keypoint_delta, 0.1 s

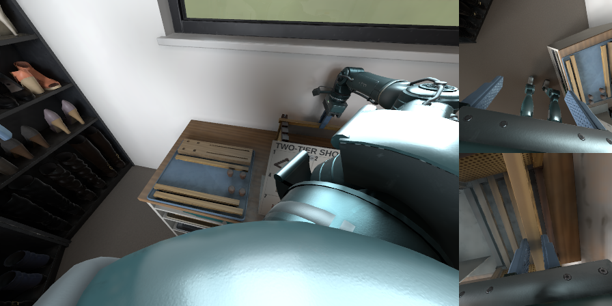R 426 425 579, -5 100 1, 22 0 97, 21. L -458 177 177, 0 100 0, 74 0 67, 110. Base. Head -42 47. Camera 613, 0 73 68, 100 0 0

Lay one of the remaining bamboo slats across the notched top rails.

R501504500504499520494499479 L500500500 B500500500
